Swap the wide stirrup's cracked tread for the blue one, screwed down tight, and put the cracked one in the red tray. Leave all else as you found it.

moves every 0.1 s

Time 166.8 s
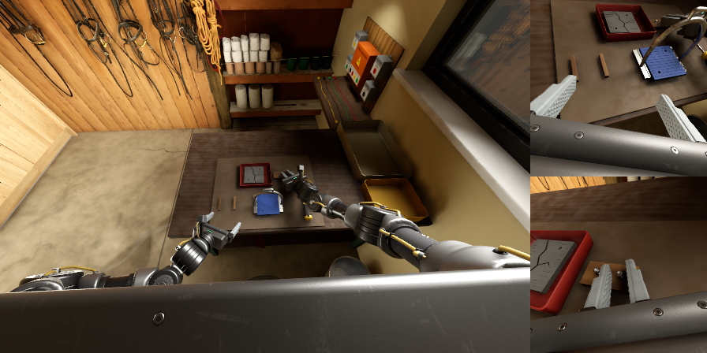C555 R527696394463545581591499542021e581625298 L463676322529557577593500464110e381623255 E498555

hold
R500499500500500500479
hold
R500500500
hold
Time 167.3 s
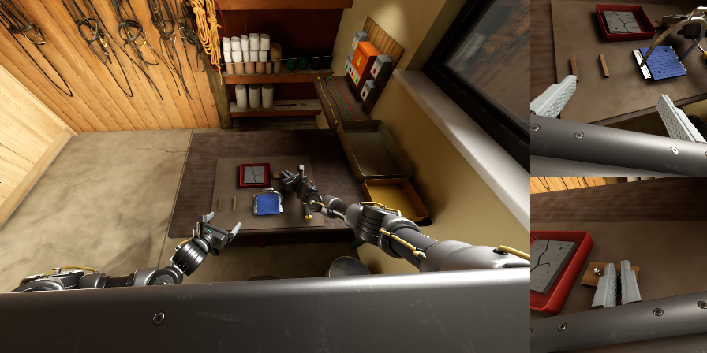C555 R527695394463545581591499542008e582625298 L463676322529557577593500464110e381623255 E498555

hold
hold
R500499500
R500497500
R500494500
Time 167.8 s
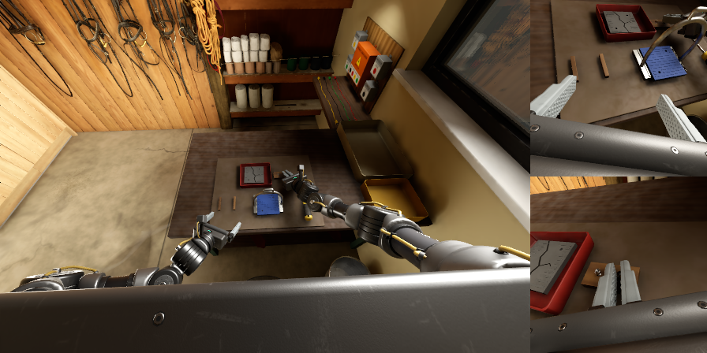C555 R527695394463545581591499542008e582625298 L463676322529557577593500464110e381623255 E498555

R501492499
R502491497
R505490494500499500500
R512489486500497499500
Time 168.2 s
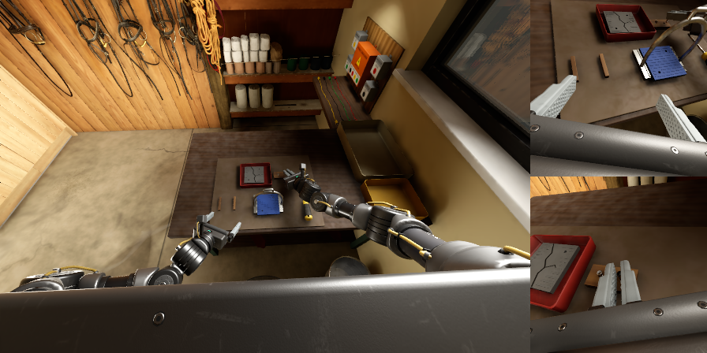C555 R529690392462545581590499543008e588624297 L463676322529557577593500464110e382623255 E498555

R519487477501495499500
R526486468501493499500
R530485463501492498500
R529485460501493498500
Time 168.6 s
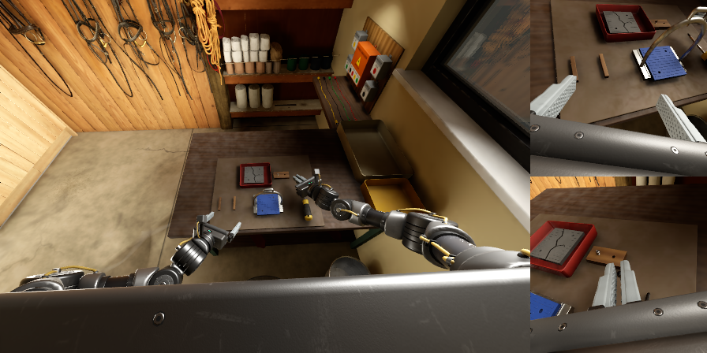C555 R540684378456546577586496551008e608620290 L463676322529557577593500464110e381623255 E498555

R524485459502495498500 L500500500
R514487456501500498500
R504489454501506498500
R494490452501511499500
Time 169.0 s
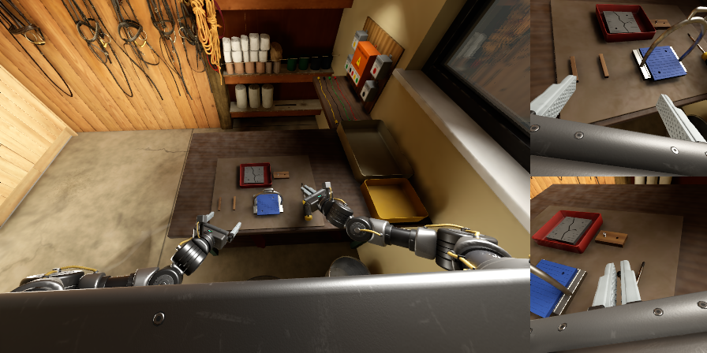C555 R545679358460546579587492548008e622617279 L463676322529557577593500464110e381623255 E498555

R486493453500514499500
R479498459499515500500
R473503467500515500500
R464509479500515501500
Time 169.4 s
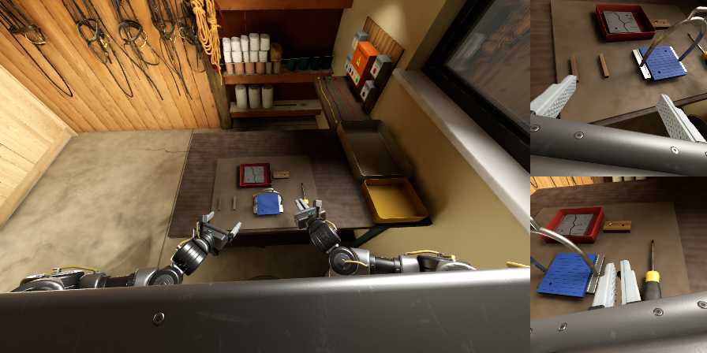C555 R536679342477547586595493529008e613629266 L463676322529557577593500464110e381623255 E498555

R457515489500514503500
R455518498501513503500
R456517503501512503500e429519497
R465513511500510502500
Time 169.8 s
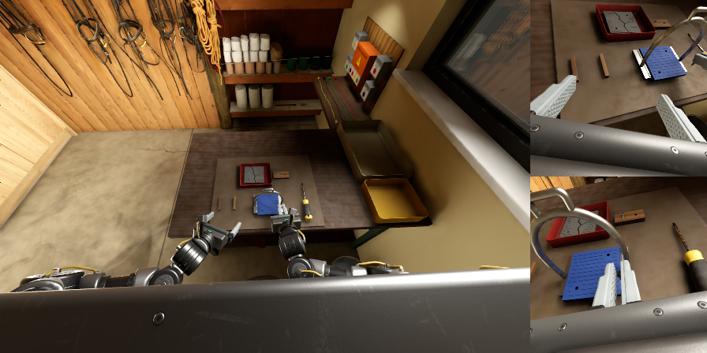C555 R517685342491545589599497511008e584641261 L463676322529557577593500464110e382623255 E498555

R475509518500507502500
R486506525
R494503529
R498502528499500500500
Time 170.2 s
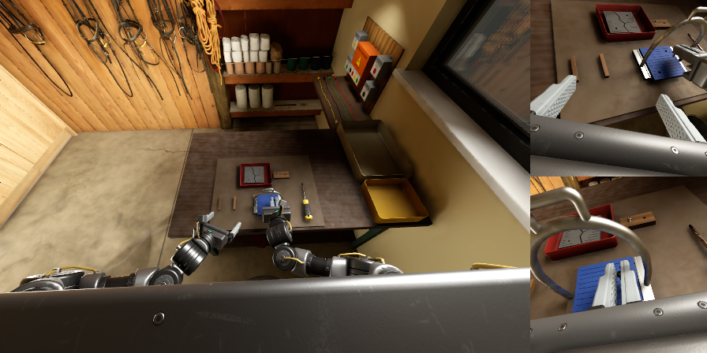C555 R512688353495545589600498506008e571641266 L463676322529557577593500464110e382623255 E498555

R499502522
R499501515
R499501508
hold
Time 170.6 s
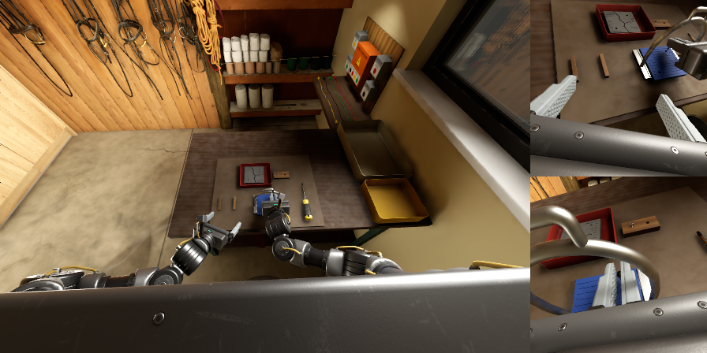C555 R512688359495545589600498506008e569640271 L463676322529557577593500464110e382623255 E498555

hold
hold
hold
R500501501
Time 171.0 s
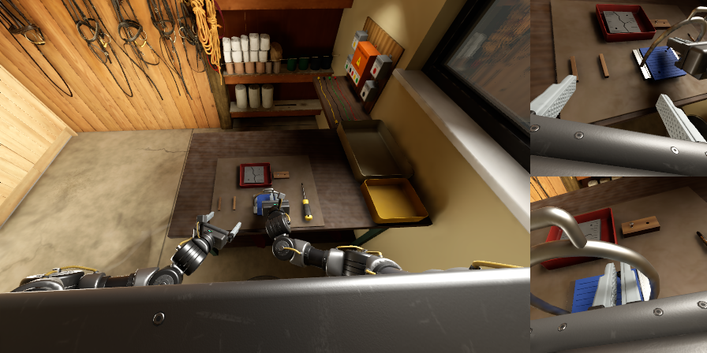C555 R511688359495545589600499506008e569640271 L463676322529557577593500464110e381623255 E498555

R501502501
R501503501
R501504500500501500500
R500504500
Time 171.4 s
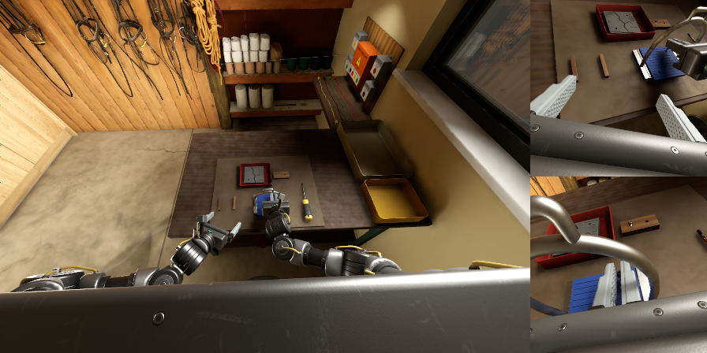C555 R512690359496545589600498506008e568640271 L463676322529557577593500464110e381623255 E498555

R500503500
R500502500
R500502500
hold
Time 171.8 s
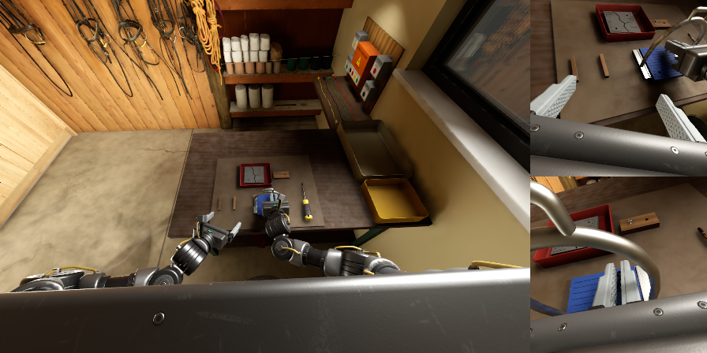C555 R512691359496545589600498505008e568640271 L463676322529557577593500464110e381623255 E498555

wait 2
R500501499
R500502499
R500504500
R500505500
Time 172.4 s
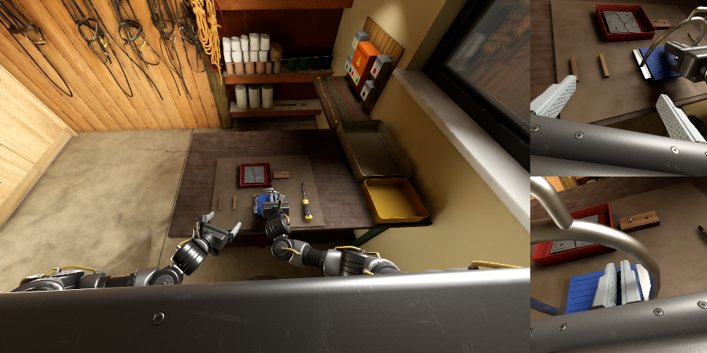C555 R512692359496545589600498505008e567640270 L463676322529557577593500464110e381623255 E498555

R500505500
R500504500
hold
hold
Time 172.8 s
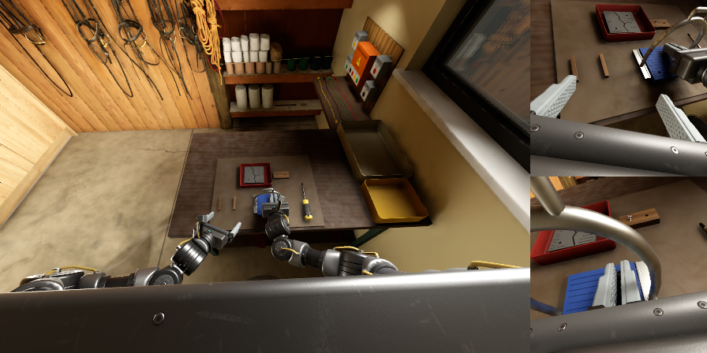C555 R512693359496545589600499505008e566640271 L463676322529557577593500464110e381623255 E498555

hold
R500501500500500500513
hold
hold
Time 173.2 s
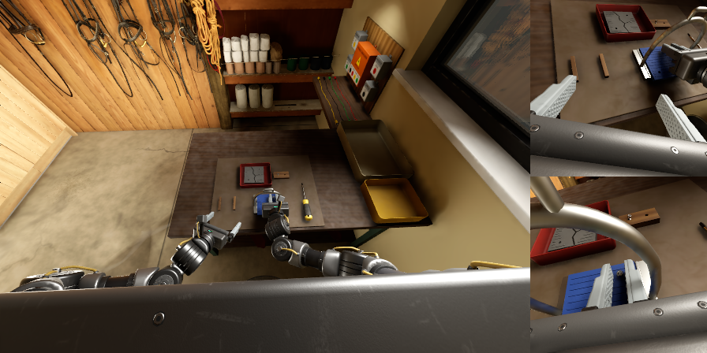C555 R512694359496545589600499505021e566640270 L463676322529557577593500464110e382623255 E498555

hold
R500499499
R501497497
R501495491
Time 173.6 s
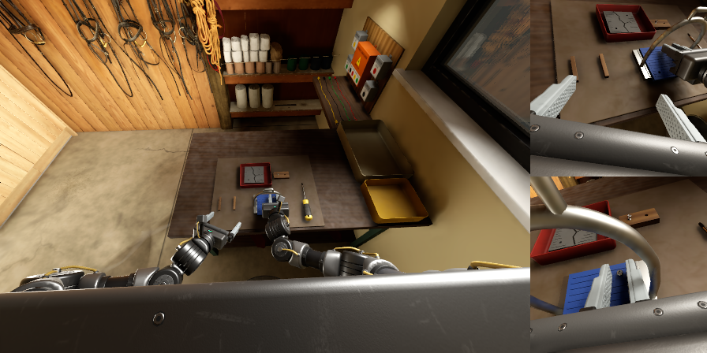C555 R512693358496545589600499505021e567640270 L463676322529557577593500464110e382623255 E498555

R501493484
R502492476
R503492468
R508493468500498500500
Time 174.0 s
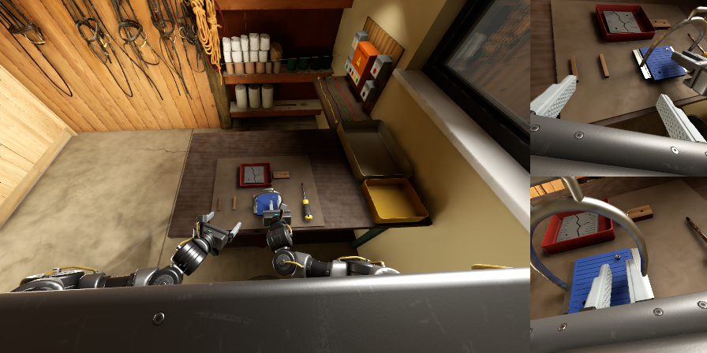C555 R513689347495545589600499506021e571641264 L463676322529557577593500464110e382623255 E498555

R515494475500496501500
R527495485499493501500
R537496497499490501500
R544498505499489501500
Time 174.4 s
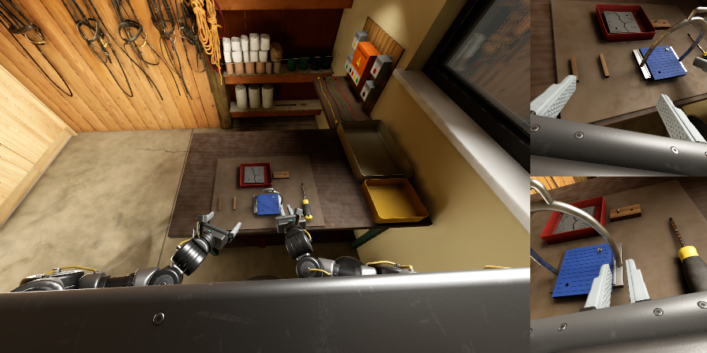C555 R526687342485546587598500517021e590639261 L463676322529557577593500464110e382623255 E498555

R547498508499488501500
R546497512499487502500
R542496516498487503500
R536496523498489504500e544465522
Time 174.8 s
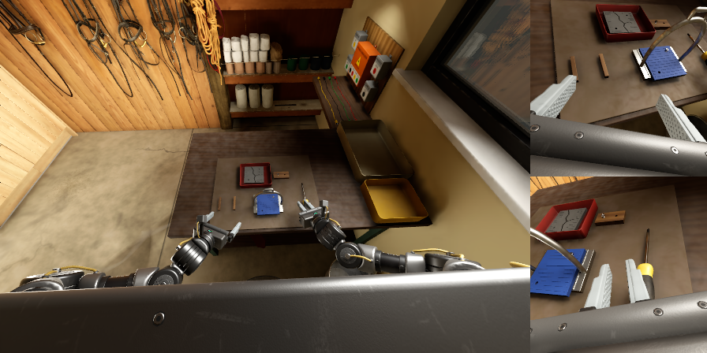C555 R544686348468547582594504535021e616627266 L463676322529557577593500464110e381623255 E498555

R528495532498490506500
R516496538498491506500
R502498539497493504500
R487502538497494501500
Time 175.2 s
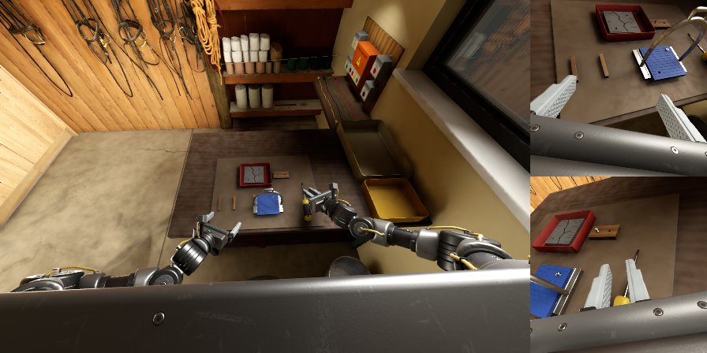C555 R549685363455547576588512545021e623617277 L463676322529557577593500464110e381623255 E498555

R473505535498495497500
R464507532498496494500
R460509531498496492500
R462509529499496492500
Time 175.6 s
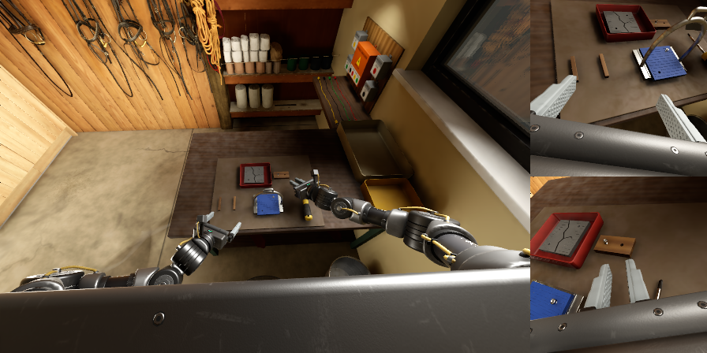C555 R534689378454553571586505551021e609619291 L463676322529557577593500464110e382623255 E498555

R466508524499497493500
R473506519499498495500
R482504512499498496500
R491502506
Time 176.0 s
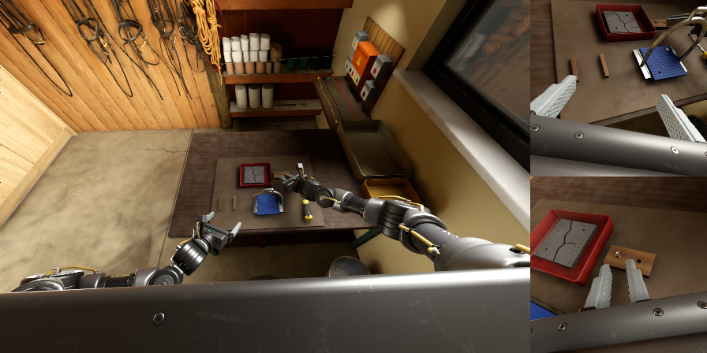C555 R524691385456557569584500554021e596620299 L463676322529557577593500464110e382623255 E498555

hold
hold
hold
hold
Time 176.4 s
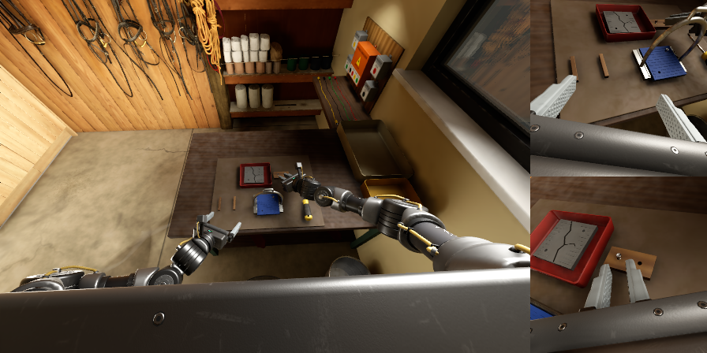C555 R523691385456557569584500554021e594619300 L463676322529557577593500464110e381623255 E498555

R497502504
R494505509
R491507514
R490509516
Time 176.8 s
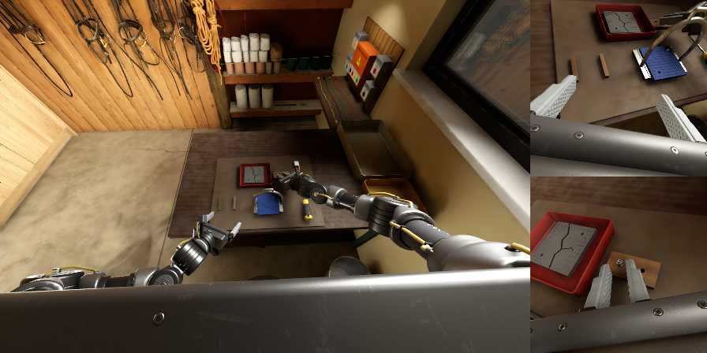C555 R520694390456557569584500554021e589620302 L463676322529557577593500464110e381623255 E498555

R492507514
R494504510
R497502506
R498502503
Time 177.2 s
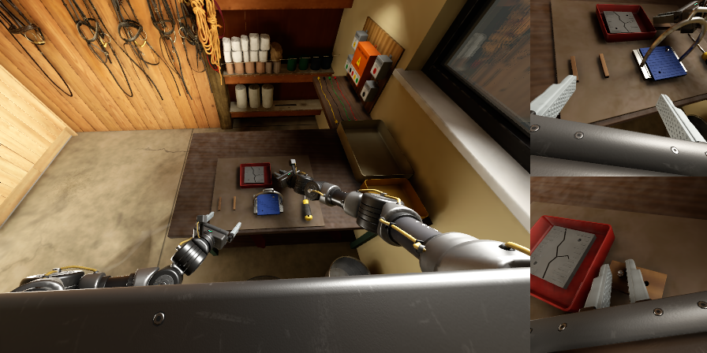C555 R518695394456557569584500554021e581619305 L463676322529557577593500464110e382623255 E498555

hold
hold
hold
R500500500500500500479
hold
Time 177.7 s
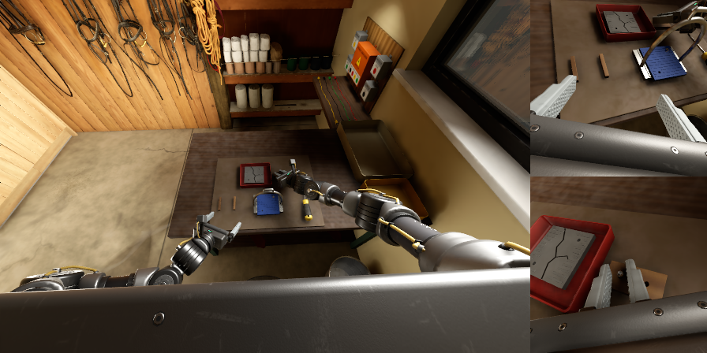C555 R518696394456557569584500554021e580619305 L463676322529557577593500464110e382623255 E498555

hold
hold
hold
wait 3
R500498500
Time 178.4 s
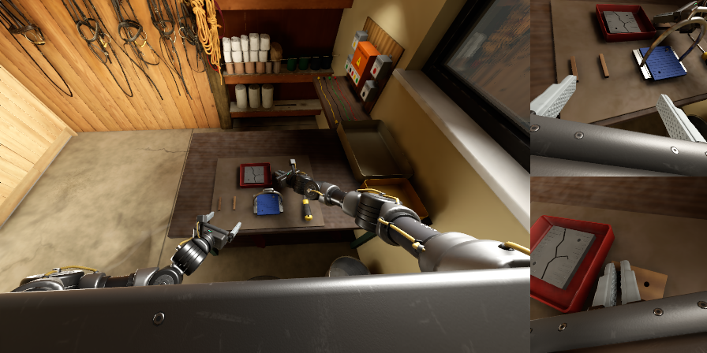C555 R518696394456557569584500554008e580619305 L463676322529557577593500464110e381623255 E498555

R500497500
R500494500
R501492500
R503490498499500500500
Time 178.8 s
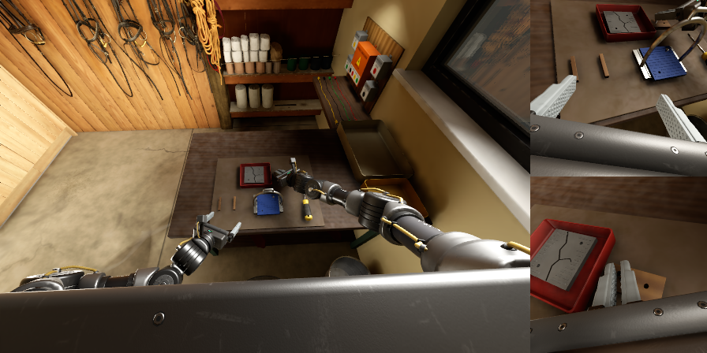C555 R518693394456557569584500554008e582619305 L463676322529557577593500464110e382623255 E498555

R506488493499499501500
R512485486497497503500
R519482478495496504500
R526479470494495504500
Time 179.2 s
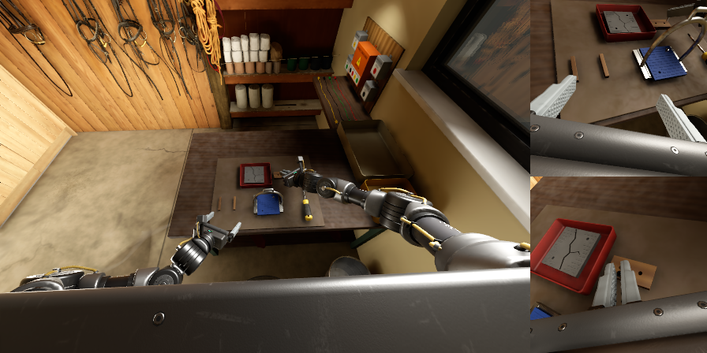C555 R524686386451559564582506557008e596616303 L463676322529557577593500464110e382623255 E498555

R529478463493494505500
R526478459492496506500
R518481457493499506500
R507487454494504506500
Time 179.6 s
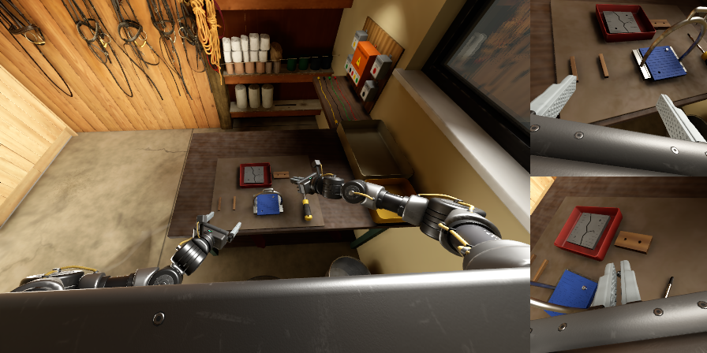C555 R534677369445561556579518558008e617610295 L463676322529557577593500464110e381623255 E498555

R497492453496508506500
R489496451497512506500
R484498450498514506500
R478501456500513503500
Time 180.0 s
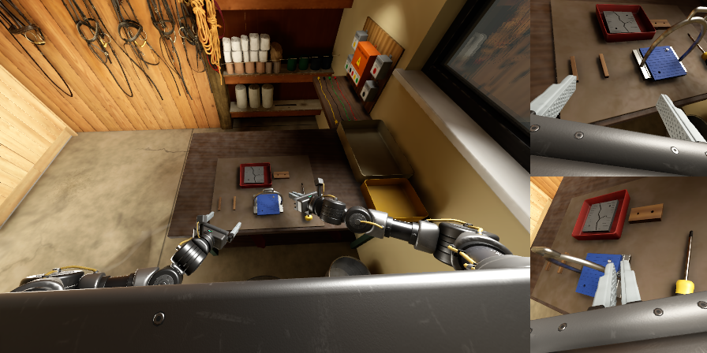C555 R529675348450559563586527543008e622616282 L463676322529557577593500464110e381623255 E498555

R472505465502510500500
R464511478504507496500
R458516489506505492500
R455518497507502489500
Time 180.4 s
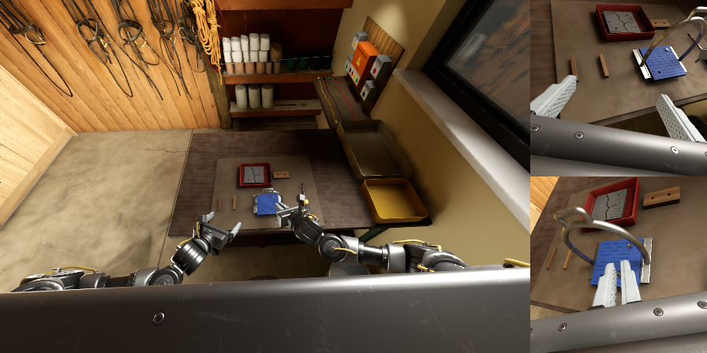C555 R513681340461558571592518536008e606630273 L463676322529557577593500464110e381623255 E498555

R455519501507501488500
R463517504506501490500
R473514505504500493500
R485510505
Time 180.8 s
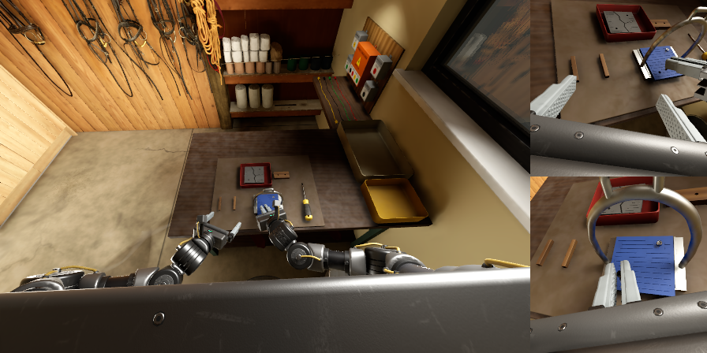C555 R499687341468557576593503536008e584637273 L463676322529557577593500464110e382623255 E498555

R494506504500500499500
R499503502
hold
hold
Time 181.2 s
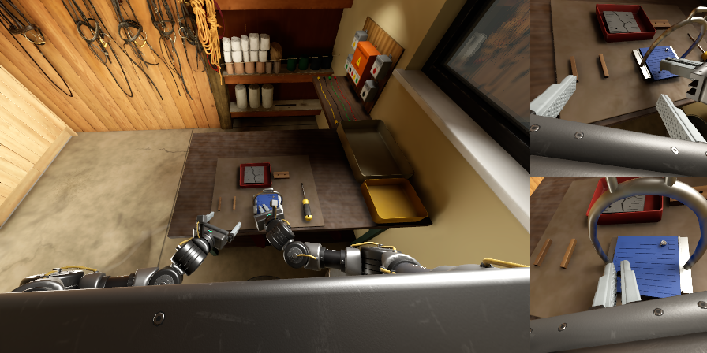C555 R498689342469557576593503536008e581638274 L463676322529557577593500464110e381623255 E498555

hold
R500502500
R500503500
R500504499501499500500
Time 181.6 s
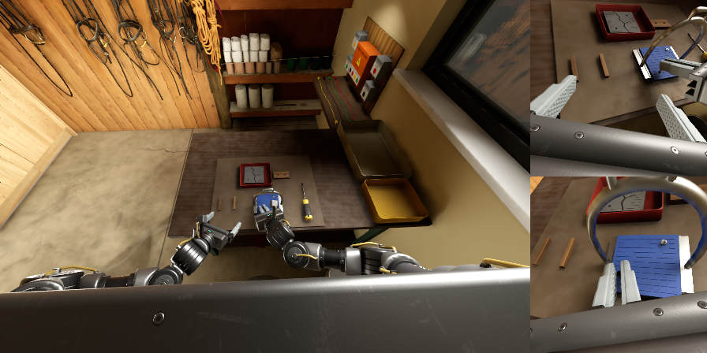C555 R498690342469557576593503536008e581638273 L463676322529557577593500464110e381623255 E498555

R500504499
R500504500
R500503500
hold
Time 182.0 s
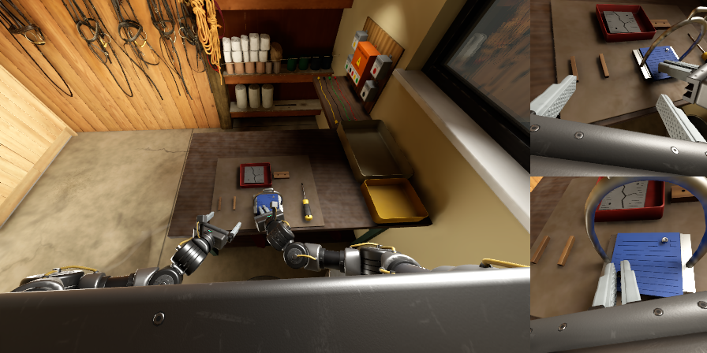C555 R498691342468557576593502537008e581638273 L463676322529557577593500464110e382623255 E498555

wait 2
R500501500
R500503500
R500504500
R500505500
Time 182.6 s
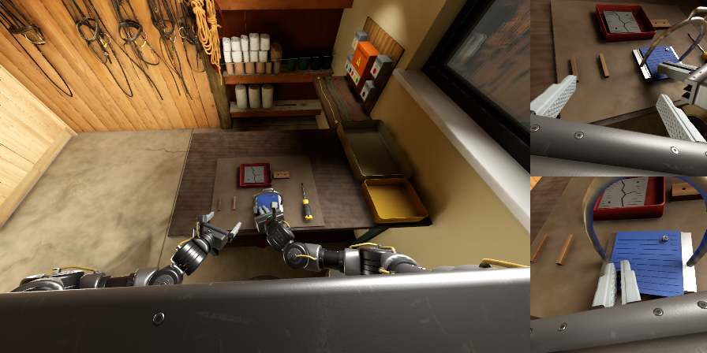C555 R498692342468557576593502537008e581638273 L463676322529557577593500464110e381623255 E498555

R500505500
R501503500
R500501500
R500500500
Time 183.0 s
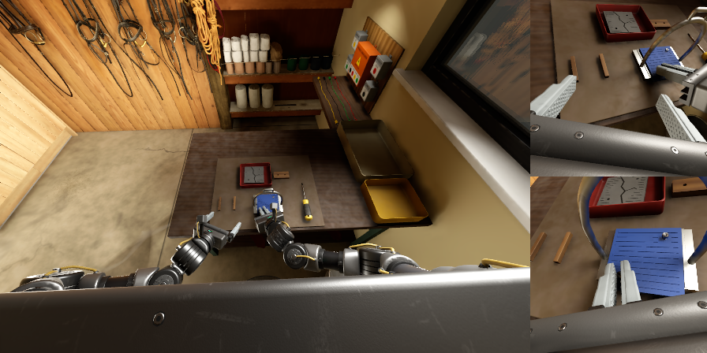C555 R498694342468557576593502537008e580638273 L463676322529557577593500464110e381623255 E498555

hold
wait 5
R500499501500500500540
R500499501500500500540
R500499500500500500540
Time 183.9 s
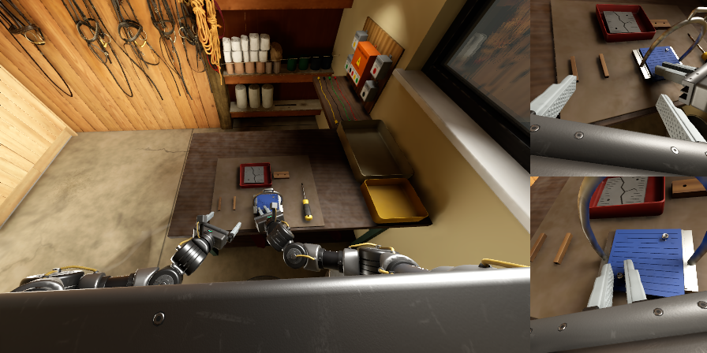C555 R498693342468557576593502537024e580638273 L463676322529557577593500464110e381623255 E498555

R500500499500500500533
hold
hold
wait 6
R501499499
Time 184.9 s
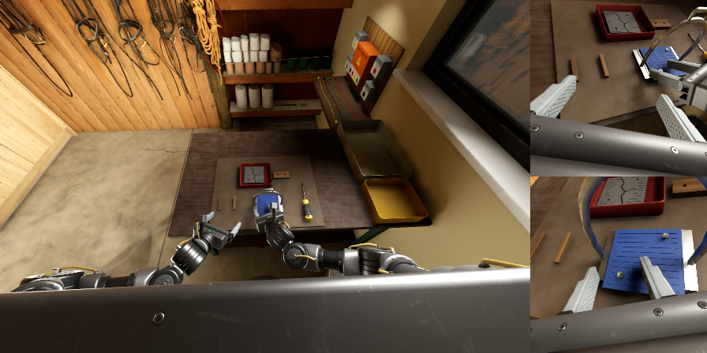C555 R498693342468557576593502537057e580638273 L463676322529557577593500464110e381623255 E498555

R502498498
R506495495501501500500
R513492492503502500500
R523489489507504500500 L503501501
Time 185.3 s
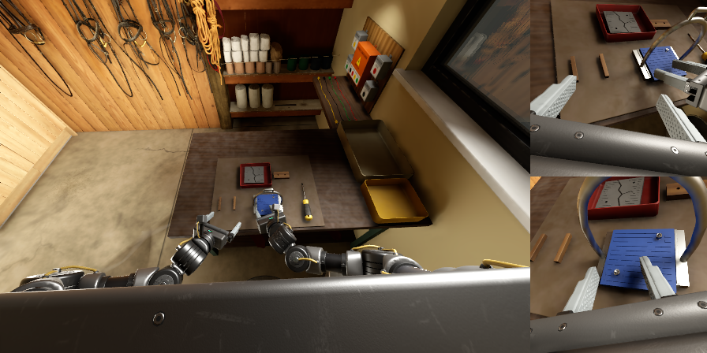C555 R501691340469555577593502536057e583638271 L463676322529557577593500464110e382623255 E498555

R533488488510507500500 L508502502500498500500
R541488487512508500500 L518504503500496501500
R546489487514509500500 L529508505500493501500
R549491488515509500500 L540511507500490502500
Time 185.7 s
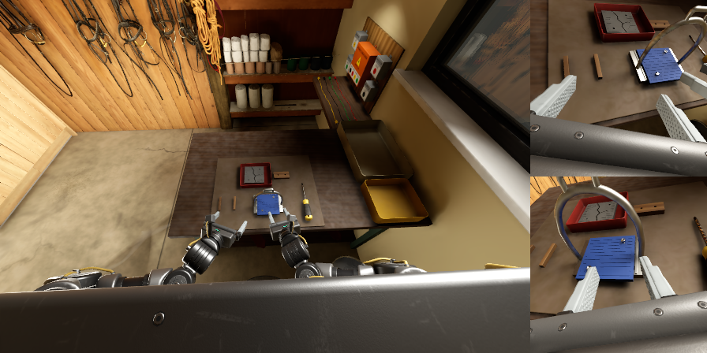C555 R518686335478542588597497525057e590639262 L470678324525557578595501470110e392630255 E498555

R551493489515509500500 L547513508500488502500
R549497491515509501500 L550514507499487501500
R547502493515508502500e505502473 L551515507499485500500e586518498
R542507495514507503500e499503470 L549515506500485499500e584510499
